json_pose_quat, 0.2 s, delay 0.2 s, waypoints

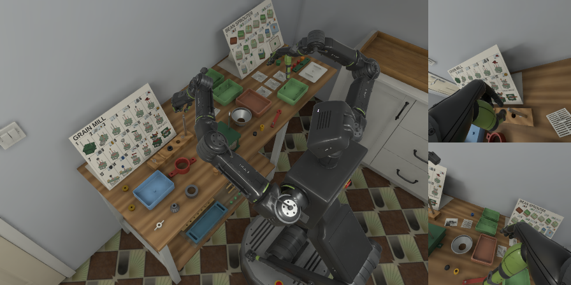R 435 -313 316, 4 25 -97, 98 -18 0, 96, tips 15 -12 123, 21 106 124, 4 106 125, -13 107 122, -28 104 102. L 656 81 216, -1 0 -100, -86 -50 1, 0, tips 16 -37 122, 17 -57 123, 6 -43 72, -10 -40 64, -22 -39 58. Base. Camera -91 690 1287, 40 -43 -81, -75 -67 -1
{"right": {"position": [0.435, -0.313, 0.316], "rotation": [0.082, -0.762, -0.636, -0.096], "gripper": 0.096, "thumb": [0.015, -0.012, 0.123], "index": [0.021, 0.106, 0.124], "middle": [0.004, 0.106, 0.125], "ring": [-0.013, 0.107, 0.122], "little": [-0.028, 0.104, 0.102]}, "left": {"position": [0.656, 0.081, 0.216], "rotation": [0.003, 0.867, -0.499, -0.004], "gripper": 0.000, "thumb": [0.016, -0.037, 0.122], "index": [0.017, -0.057, 0.123], "middle": [0.006, -0.043, 0.072], "ring": [-0.010, -0.040, 0.064], "little": [-0.022, -0.039, 0.058]}, "base": [0.000, 0.000, 0.000]}

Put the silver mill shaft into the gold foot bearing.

{"right": {"position": [0.435, -0.312, 0.316], "rotation": [0.080, -0.760, -0.637, -0.097]}, "left": {"position": [0.660, 0.082, 0.213], "rotation": [0.000, 0.869, -0.496, -0.002], "gripper": 0.015, "thumb": [0.015, -0.026, 0.125], "index": [0.015, -0.069, 0.126], "middle": [0.006, -0.043, 0.074], "ring": [-0.010, -0.040, 0.065], "little": [-0.020, -0.039, 0.060]}, "base": [0.000, 0.001, 0.000]}
